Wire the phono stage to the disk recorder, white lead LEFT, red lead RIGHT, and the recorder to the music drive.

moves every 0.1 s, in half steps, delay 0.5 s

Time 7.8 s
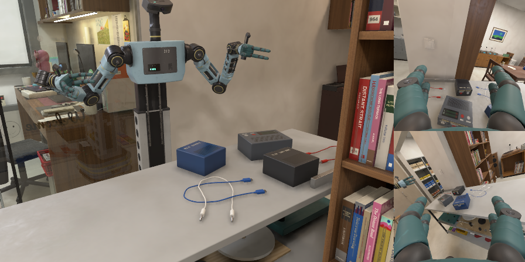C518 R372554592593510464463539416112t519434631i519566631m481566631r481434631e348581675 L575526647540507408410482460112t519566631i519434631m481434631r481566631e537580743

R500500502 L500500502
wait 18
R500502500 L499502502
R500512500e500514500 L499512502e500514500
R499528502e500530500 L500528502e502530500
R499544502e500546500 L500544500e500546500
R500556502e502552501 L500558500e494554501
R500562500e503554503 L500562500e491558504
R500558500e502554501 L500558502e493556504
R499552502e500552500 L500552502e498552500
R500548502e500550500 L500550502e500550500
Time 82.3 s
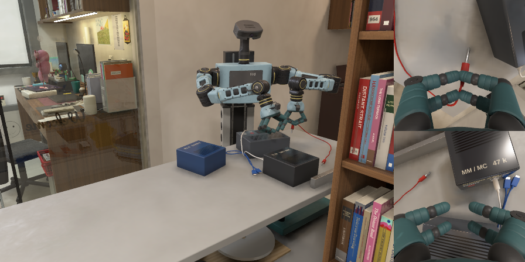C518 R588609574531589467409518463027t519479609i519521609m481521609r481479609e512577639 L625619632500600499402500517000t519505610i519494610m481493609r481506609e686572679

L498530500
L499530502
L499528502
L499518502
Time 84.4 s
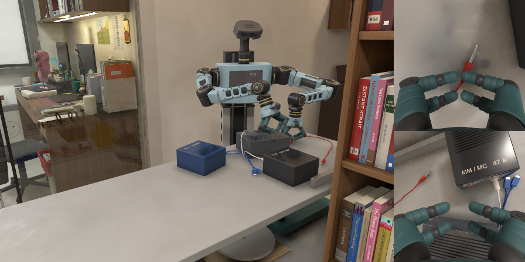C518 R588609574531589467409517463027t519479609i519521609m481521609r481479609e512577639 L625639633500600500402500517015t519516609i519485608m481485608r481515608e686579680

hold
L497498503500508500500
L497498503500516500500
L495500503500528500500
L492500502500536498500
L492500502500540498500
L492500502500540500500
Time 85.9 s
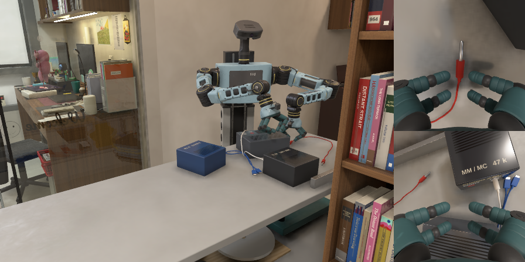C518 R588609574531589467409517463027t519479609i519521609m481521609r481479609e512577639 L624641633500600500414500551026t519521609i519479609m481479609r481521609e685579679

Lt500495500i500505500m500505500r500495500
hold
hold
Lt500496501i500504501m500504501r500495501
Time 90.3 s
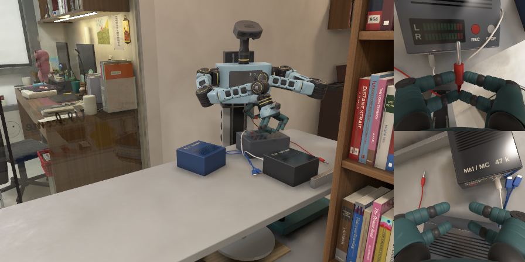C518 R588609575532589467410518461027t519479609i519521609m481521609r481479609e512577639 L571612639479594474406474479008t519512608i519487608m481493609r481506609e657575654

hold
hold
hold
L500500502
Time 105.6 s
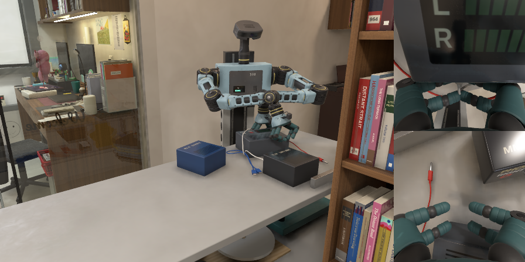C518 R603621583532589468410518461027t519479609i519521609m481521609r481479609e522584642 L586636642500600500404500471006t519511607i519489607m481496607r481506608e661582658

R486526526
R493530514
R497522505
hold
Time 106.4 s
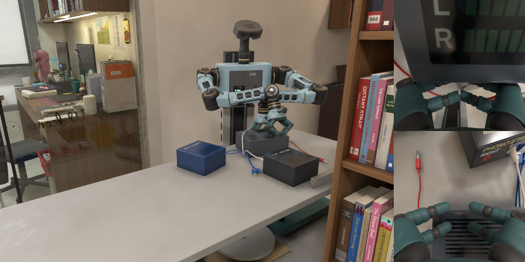C518 R597620594513590459404500471027t519479609i519521609m481521608r481479608e519583641 L586636642500600500404500471006t519511607i519489607m481496607r481506608e661582658

Rm500501504r500498504
R501514498r500497504
hold
Rm500502505r500496505
hold
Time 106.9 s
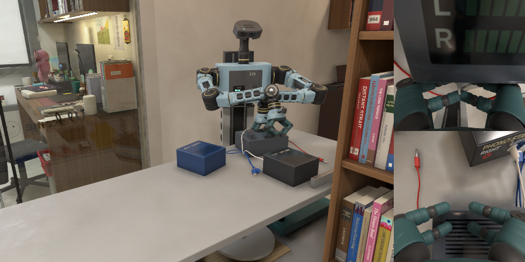C518 R596620594512591460404500471027t519479609i519521609m481520607r481480607e519583641 L586636642500600500404500471006t519511607i519489607m481496607r481506608e661582658

Rr500495505
Rm500502505r500494505
Rm500502505r500493505
hold
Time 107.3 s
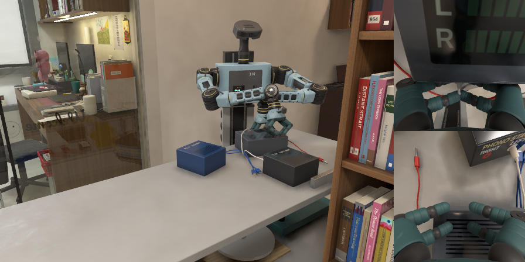C518 R596620594512591460404500471027t519479609i519521609m481520607r481481607e519583641 L586636642500600500404500471006t519511607i519489607m481496607r481506608e661582658

Rm500502505r500492505
L501496496
Rm500503505r500491505 L500496498
Rm500503506r500491505 L500496500
Rr500491505 L499496502
Rr500491505
Rm500504506
Rm500505506
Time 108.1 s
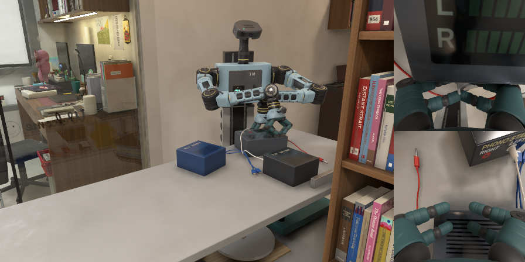C518 R596620594512591460404500471027t519479609i519521609m481520608r481481608e519583641 L586636643500600500404500472006t519511607i519489607m481496607r481506608e661582658

Rm500506506r500491506
hold
Rm500507506
hold
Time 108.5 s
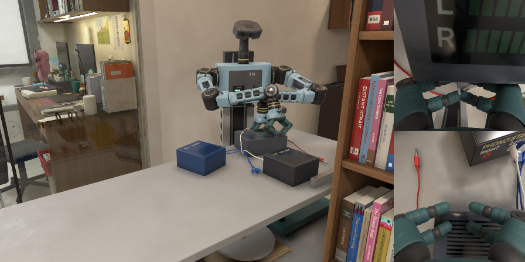C518 R596620595512591461404500471027t519479609i519521609m481519609r481480608e519583641 L586636643500600500404500472006t519511607i519489607m481496607r481506608e661582658

Rr500492505
Rm500507505
hold
Rm500507505r500493505
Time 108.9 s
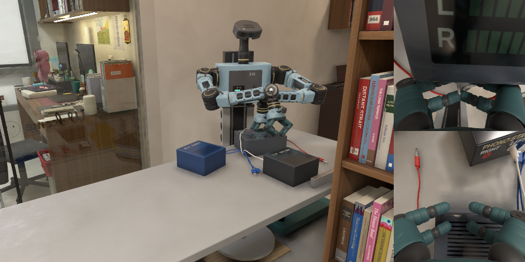C518 R596620595512591461404500471027t519479609i519521609m481519609r481479609e519583641 L586636644500600500404500472006t519511607i519489607m481496607r481506608e660582658

hold
hold
hold
hold
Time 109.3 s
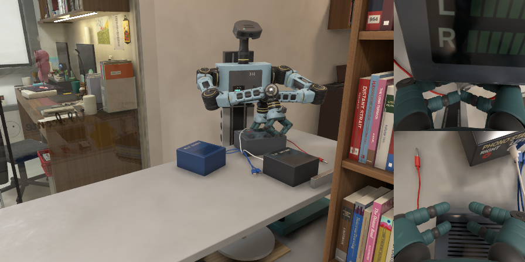C518 R596620595512591460404500471027t519479609i519521609m481520609r481478609e519583641 L586636644500600500404500472006t519511607i519489607m481496607r481506608e660582658

hold
Rm500505505
hold
Rm500504505
Rr500493505
Rm500503505 Lt500483484i500523474m500523472r500476470
Lt500485486i500521478m500521477r500478475
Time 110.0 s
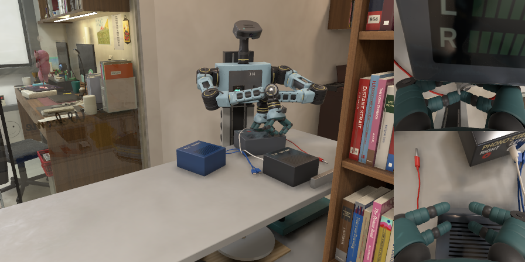C518 R596620595512591460404500471027t519479609i519521609m481523609r481479609e519583641 L586636644500600500404500472006t519511607i519489607m481496607r481506608e660582658

Lt500487489i500519483m500518481r500480480
Rm500502505 L501498496500502500500t500489492i500516487m500516486r500483484
L500498500500506500500t500491495i500512491m500512490r500487489
Rm500501505 Lt500492495i500511492m500511491r500488490
Lt500492495i500511492r500488490
L501498498t500493495i500510493m500510492r500489491
Rm500501504r500494504
Li500509494m500510493r500490492
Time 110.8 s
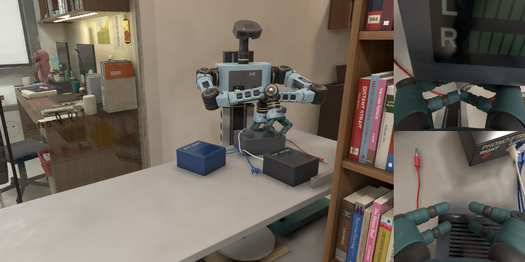C518 R596620595512591460404500471027t519479609i519521609m481523610r481479609e519583641 L585635644500600500404500473007t519511608i519488608m481495608r481507609e660582658

Lt500493496m500509493
hold
hold
hold
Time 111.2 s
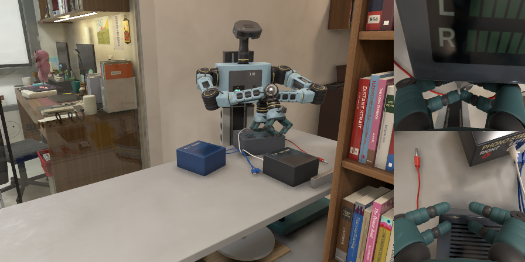C518 R596620595512591460404500471027t519479609i519521609m481522610r481478610e519583641 L585635645500600500403500475008t519512608i519488608m481495608r481507609e660582658

hold
hold
Rr500495504
Rm500501503
hold
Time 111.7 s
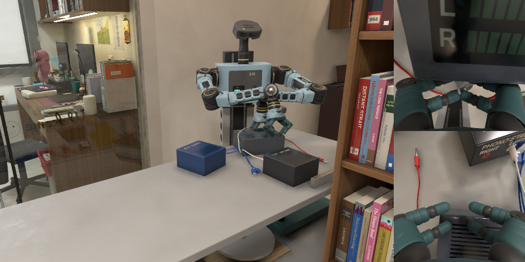C518 R596620595512591460404500471027t519479609i519521609m481521610r481479609e519583641 L585635645500600500403500475008t519512609i519488609m481495608r481507609e660582658

hold
hold
Rr500494504
hold
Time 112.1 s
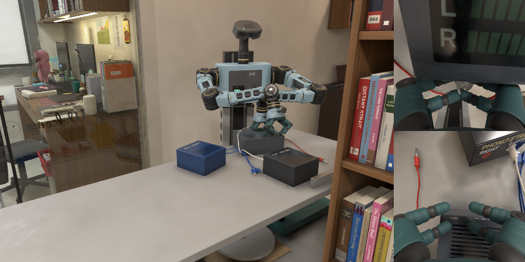C518 R596620595512591460404500471027t519479609i519521609m481521610r481479609e519583641 L585635645500600500403500475008t519512609i519488609m481495608r481507609e660582658

hold
hold
Rr500493504
hold
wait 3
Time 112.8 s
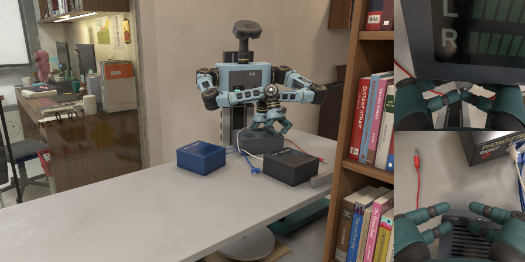C518 R596620595512591460404500471027t519479609i519521609m481521609r481480609e519583641 L585635645500600500403500475008t519511609i519488609m481495608r481507609e660582658

hold
Rr500493504
hold
Rm500500503
hold
Rr500493504 Lm500509493r500490492
Lt500496497i500507495m500506495r500493494
Rr500492504 Lt500502499i500500498m500496499r500503498
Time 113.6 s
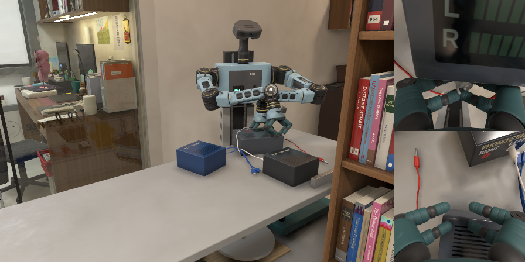C518 R596620594512591460404500471027t519479609i519521609m481521609r481479609e519583641 L585635645500600500403500475008t519511609i519488609m481495608r481507609e660582658

Lt500508500i500493500m500487500r500512499
Lt500509500i500492500m500485500r500514499
Rm500500503 Lt500509500i500492500m500486500r500513500
Rr500493504 Lt500506500i500496500m500493500r500506500
Lm500498500
hold
Lt500501501
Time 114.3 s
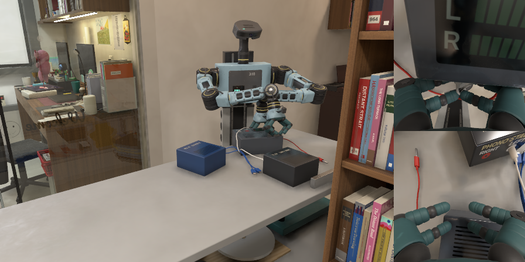C518 R596620594512591460404500471027t519479609i519521609m481521609r481479609e519583641 L585635645500600499403500475013t519514608i519486608m481490609r481511609e660582658

Lt500500501
Rr500495505
Lt500499500
Rm500502504 Lt500498500
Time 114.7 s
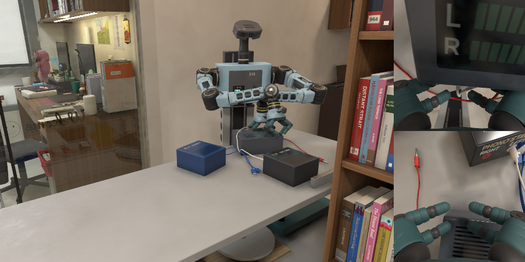C518 R596620594512591461404500471027t519479609i519521609m481520609r481478609e519583641 L585635644500600500403500474029t519524609i519479609m481479609r481522609e660582658

hold
Rr500496505
hold
Lt500499499
hold
hold
Rm500502503 Lt500499500
Rr500496504
L501502498
Rr500497504 L501504498
hold
Rm500503503
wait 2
L501500504500510500500t500495500i500504500m500505500r500495500
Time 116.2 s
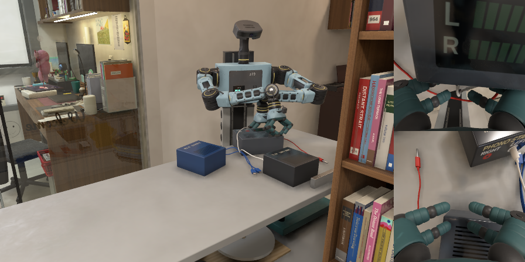C518 R597620594512591461404500471027t519479609i519521609m481521609r481478609e519583641 L586635644500600500403500474026t519520609i519479609m481479609r481522609e660582658

L502500508500518500500
L500500508500516500500t500495500i500504500
Rr500497504 Lt500495500i500504500m500505500r500495500
Lt500495500i500504500m500505500
Lt500495500i500504500r500496500
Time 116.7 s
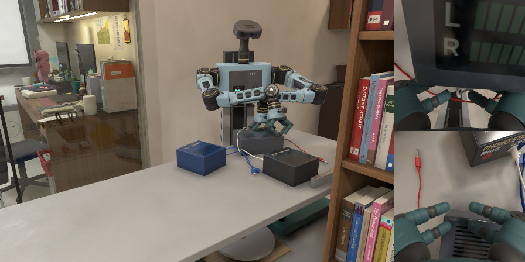C518 R597620594512591461404500471027t519479609i519521609m481521609r481479609e519583641 L586635644500600500403500476024t519519609i519479609m481479609r481521609e661582658

Lt500501500i500504500m500505500r500496500
Li500499501m500505501r500496501
Li500499500r500496501
Rm500502503 Lm500505500r500495500
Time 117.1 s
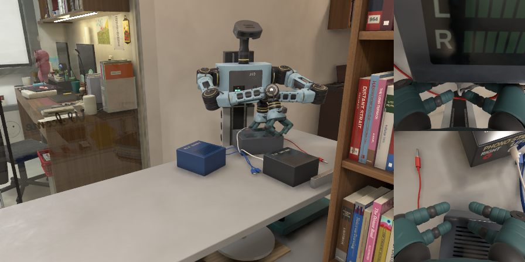C518 R597620594512591461404500471027t519479609i519521609m481521609r481479609e519583641 L586635645500600500402500483013t519513609i519484609m481485609r481515609e661582658

Lm500505500r500495500
L500500502m500505500r500494500
L498500511m500506499r500494499
Rm500501503 L496502519t500497499i500504498m500504496r500495496
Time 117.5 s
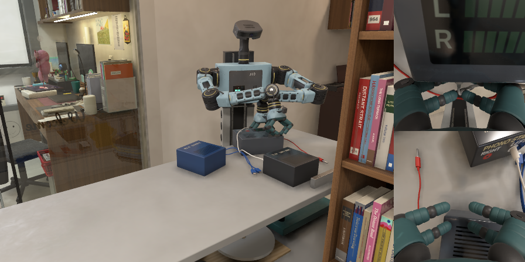C518 R597620594512591461404500471027t519479609i519521609m481521609r481479609e519583641 L586635645500600500402500483013t519514609i519485609m481491609r481511609e661582658

L496502519t500493496i500510494m500510491r500490491
Lt500490493i500515489m500515486r500485486
L500500508t500490493i500515489m500515487r500486487
hold
hold
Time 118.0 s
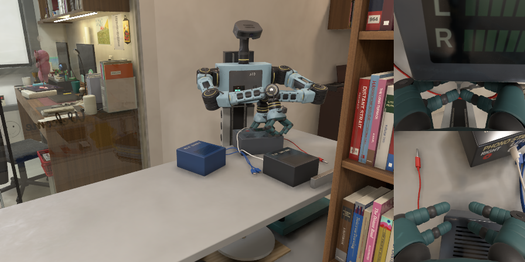C518 R597620594512591461404500471027t519479609i519521609m481521609r481479609e519583641 L586635646500600499402500482013t519514609i519484609m481493611r481508611e661582658

Rm500501504 L500500500
hold
hold
hold
hold
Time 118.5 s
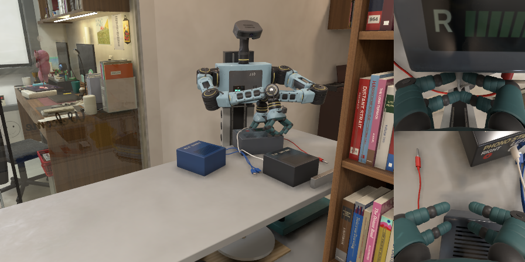C518 R597620595512591461404500471027t519479609i519521609m481521609r481479609e519583641 L585635648500600500402500482007t519511608i519488607m481496608r481506608e661582658

Rr500498504
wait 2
Rm500502503
R499508496 L500500500t500493495i500511492m500510491r500489491
R499498496 Lt500500499i500503497m500499497r500500497
R499484496 Lt500508501i500494501m500487501r500512501
R500468498r500498503 Lt500510501i500491501m500484501r500515501
R500452498497500497500m500500499r500500501 Lt500509502i500491502r500515502
R499446496497502495500m500499498r500502497 Lt500505501r500508501
R496454483497504488500 Lt500501500i500498501r500503500
R495466470498508484500m500499498 L499496502
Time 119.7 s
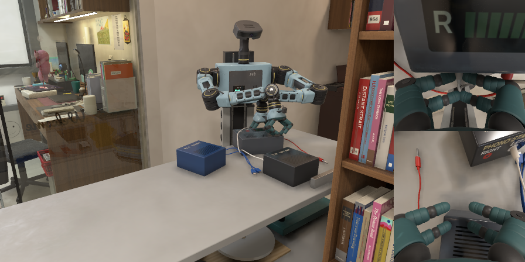C518 R597619594512591461404500471027t519479609i519521609m481521611r481478611e519583641 L586635647500600500402500483009t519512608i519487607m481494608r481507608e661582658

R493480463499510480500 L499478502
R493490461499510478500r500500499 L499454504
R491496461498510476500 L499426504
R493496463500508475500 L504406499
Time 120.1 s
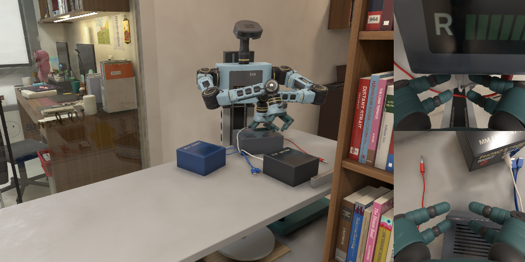C518 R597613593513590459404501471027t519479609i519521609m481522611r481477612e519580640 L586635647500600500402500483026t519521609i519479609m481480609r481521609e661582658

R493498463500508475500e484510502 L523408478496504499500
R493498461500508475500e484504500 L547422456489506498500
R493498461499510478500e486506501 L571450435483506498500
R493498461501510477500 L583472424481506496500
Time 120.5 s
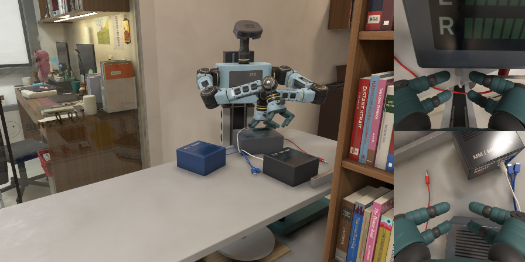C518 R596608586522588458404513477027t519479609i519521609m481521609r481479610e516581640 L586630648500600500402500483027t519521609i519479609m481479609r481521609e661579657

R493500463501508477500 L587488419478506495500
R493500463500508475500 L589492417478506495500
R493498463500508475500 L588494415478506495500
R493498461503508477500 L588492415478506495500
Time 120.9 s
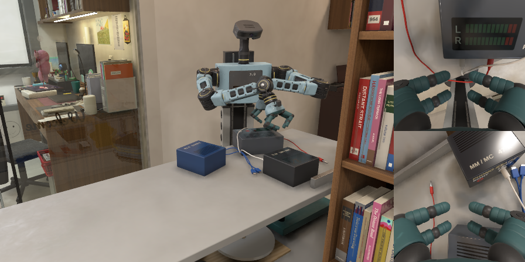C518 R595608580532585457405526482027t519479609i519521609m481521609r481479609e514582640 L589617644500600497401500484027t519521609i519479609m481479609r481521609e663574657

R493498461503508477500 L591492416478506493500
R493500463503508477500 L591492416476506494500
R491500463503508477500 L588494415476506494500
R492498465503508477500 L588494415476508495500
